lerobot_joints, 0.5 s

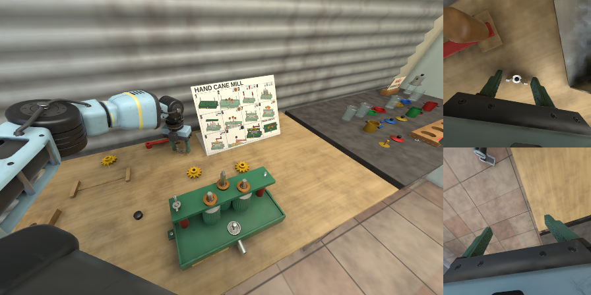R joints 1 135 38 93 129 -89 88, 490 -349 308, -1 -1 -100, 86 51 -1, 110. L joints 123 38 -111 62 -79 75 25, 640 352 21, 0 0 -100, 6 -100 0, 60. Torso joints 367. Base. Head 17 41. Camera 209 25 476, 72 22 -66, 29 -96 0
{"right_j1.pos": 1.5, "right_j2.pos": 135.2, "right_j3.pos": 38.2, "right_j4.pos": 93.1, "right_j5.pos": 128.5, "right_j6.pos": -89.2, "right_j7.pos": 87.8, "right_grip.pos": 100, "left_j1.pos": 123.2, "left_j2.pos": 38.0, "left_j3.pos": -110.5, "left_j4.pos": 61.5, "left_j5.pos": -78.7, "left_j6.pos": 74.8, "left_j7.pos": 25.1, "left_grip.pos": 55, "t1.pos": 366.6, "forward.pos": 0.0, "left.pos": 0.0, "turn_left.pos": 0.0, "pan.pos": 17.1, "tilt.pos": 41.2}

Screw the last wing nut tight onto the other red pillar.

{"right_j1.pos": 1.5, "right_j2.pos": 135.2, "right_j3.pos": 38.2, "right_j4.pos": 93.1, "right_j5.pos": 128.5, "right_j6.pos": -89.2, "right_j7.pos": 87.8, "right_grip.pos": 100, "left_j1.pos": 123.2, "left_j2.pos": 38.0, "left_j3.pos": -110.5, "left_j4.pos": 61.5, "left_j5.pos": -78.7, "left_j6.pos": 74.8, "left_j7.pos": 25.1, "left_grip.pos": 30, "t1.pos": 366.6, "forward.pos": -0.2, "left.pos": 0.1, "turn_left.pos": 0.0, "pan.pos": 17.1, "tilt.pos": 41.2}
